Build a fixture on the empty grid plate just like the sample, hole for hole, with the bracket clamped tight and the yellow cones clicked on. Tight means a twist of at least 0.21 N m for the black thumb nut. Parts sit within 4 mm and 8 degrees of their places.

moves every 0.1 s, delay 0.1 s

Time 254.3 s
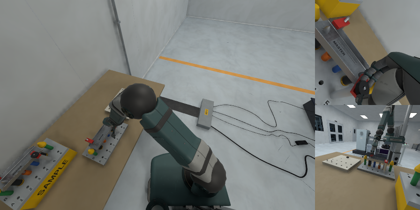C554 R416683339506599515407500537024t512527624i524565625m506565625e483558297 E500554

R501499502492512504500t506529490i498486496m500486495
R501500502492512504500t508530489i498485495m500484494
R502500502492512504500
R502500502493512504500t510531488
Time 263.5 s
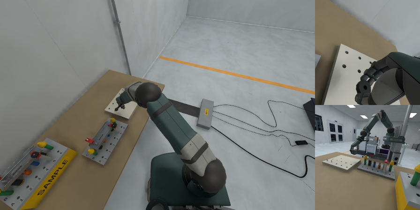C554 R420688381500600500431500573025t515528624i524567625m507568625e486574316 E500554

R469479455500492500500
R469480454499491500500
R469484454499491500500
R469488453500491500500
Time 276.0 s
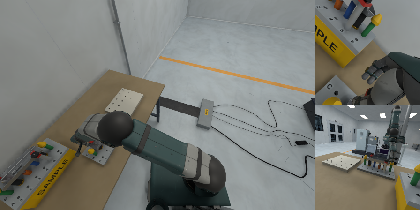C554 R378683308500600500405500531040t516520624i524574625m507575626e467569283 E500554

R514501536500507500500m499496499
R510501536500506499500m498491498
R500501528500504499500
R482500516m500499500
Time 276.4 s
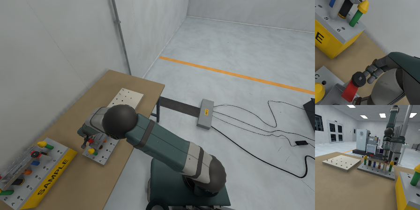C554 R381683321500600500408500538041t515519624i524575626m506574625e468571289 E500554

R474500502500499500500m500501500
R481500484500496500500
R488499472500495500500
R488499467500494501500
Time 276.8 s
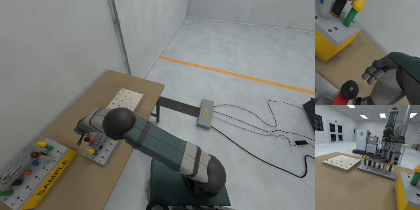C554 R374683319501600500407501536040t509519624i524574625m506574625e466575287 E500554

R490499467500495501500t511502501
R504499470500497501500t516508501
R518499483500499500500t511509500
R524499501500501500500t502502500
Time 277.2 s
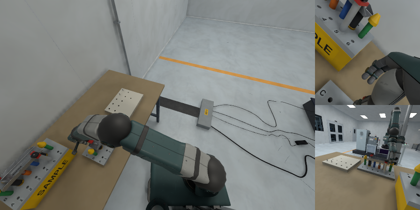C554 R374683307500600500405500530040t515519624i524574625m506574625e467571283 E500554

R521499516500504500500t499499500
R517501528499506499500
R514501536500507499500t498499500
R510501538500506500500m498491499
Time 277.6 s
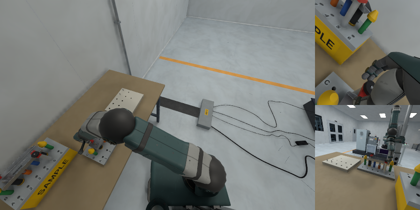C554 R381683314500600500406500535045t516519624i525577626m507582626e470569287 E500554

R504501530500504500500m499493499
R494500513i499496499m500498500
R489500498502497499500i500499500m500501500
R491500487506490499500
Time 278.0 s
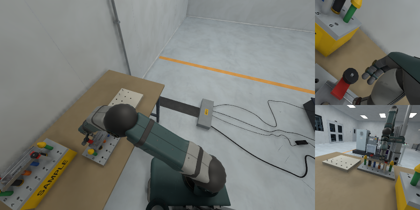C554 R380683322500600500408500539039t515519624i524574625m506573625e468572289 E500554

R494500482509484498500i500501500
R495499481511481498500
R495500484512482498500
R498501491511484498500
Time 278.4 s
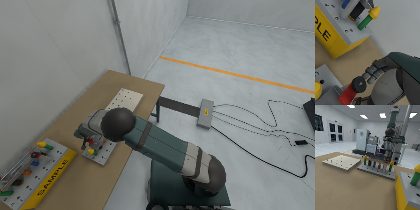C554 R377683316501599514401499516041t515519624i524574625m506574625e467571285 E500554

R500501496508488498500
R500500499504494499500
hold
hold
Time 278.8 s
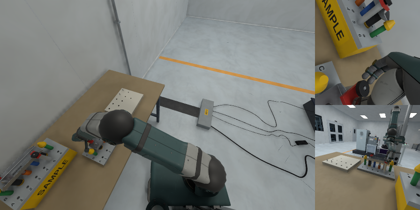C554 R377683315501597524400500502041t515519624i524575625m506575625e467571284 E500554

R500499500500500500500t500504500i500497500m500497500
Rt500505500i500496500m500495500
Rt500505500i500496500
Rt500505500i500496500m500495500
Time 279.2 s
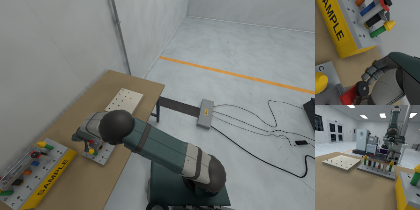C554 R377683315501597524400500502032t515523624i524571625m506570625e467571284 E500554

Rt500504500i500496500m500495500
Rt500499500i500496500m500495500
R500500500i500496500m500495500
Ri500495500m500501500
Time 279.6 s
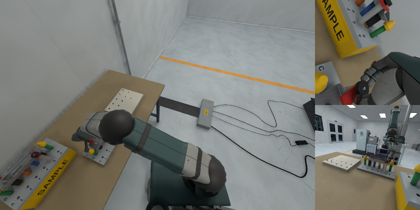C554 R377683315500597524400500502028t515523625i524567625m506566626e467571284 E500554

Rt501511498i499497499m500496498
Rt502523494i499492497m500491496
Rt502524493i498490497m500489496
Ri498489497m500489496
hold
R500500501497504500500
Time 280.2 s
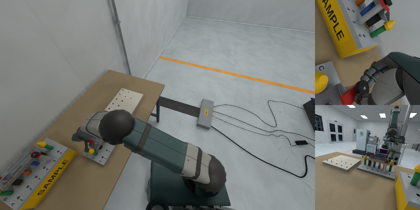C554 R377683315501597524400500502024t516527624i524566625m506565625e467571284 E500554

R500500501493509501500t501522493
R500500502491512501500
R500499502491512501500t503525492i499488496m499487495
R500499502491512501500t505528490i498487496m499486494
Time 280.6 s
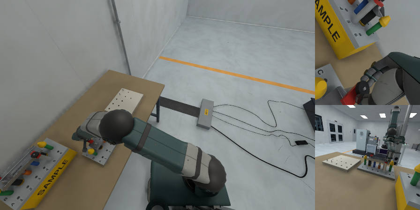C554 R377683315502599514401500515024t513527624i524565625m507565625e467572285 E500554

R501500503492512502500t506531488i498486495m499484493
R501500503492512503500t508531488
R501499503492512503500
R501499503492513503500t510531488
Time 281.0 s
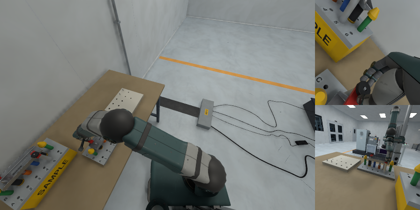C554 R377683315500600502405500531022t510527624i525564625m506565625e467572286 E500554

R501500503492513503500
R502500503492513504500
R502500503492513504500
R502500503492513504500t512531488i497486495
